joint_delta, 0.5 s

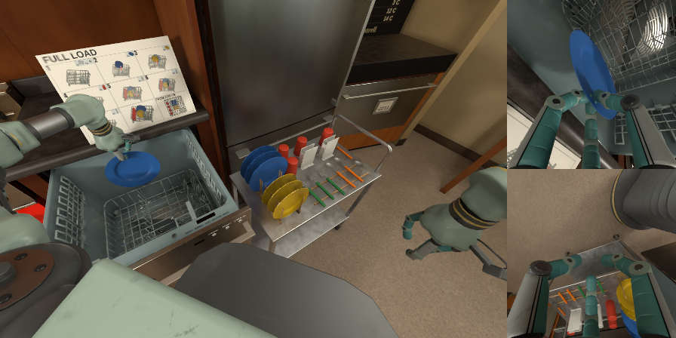R joints 79 61 -83 123 -131 111 116, 402 -288 441, 0 0 -100, -1 100 0, 34, tips 0 -25 146, 22 12 146, -21 12 147. L joints 65 81 -75 74 101 -81 69, 432 686 402, 17 20 -96, -62 -74 -27, 1, tips 0 11 146, 7 -4 144, -5 -4 145. Torso joints 361. Base. Head 20 48. Camera 99 29 919, 63 23 -74, 34 -94 0

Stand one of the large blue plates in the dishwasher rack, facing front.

R500500500500500500500501t500500500i500500501m500500500 L380425475388461687417499t500487493i489507493m510509493 B500500500
